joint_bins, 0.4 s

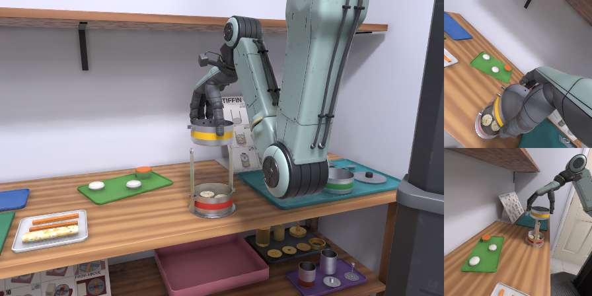R joints 34 3 139 6 -105 -7, 451 -197 245, 0 0 -100, 92 -39 0, 115, tips 24 -7 149, 27 133 145, 4 122 148, -18 115 146. Torso joints 767. Base. Camera -114 542 433, 56 -79 -26, -82 -58 1

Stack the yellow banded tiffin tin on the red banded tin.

126 124 124 125 134 124 221 128 128 128 128 128 128 128 128 128 128 128 128 128 128 128 128
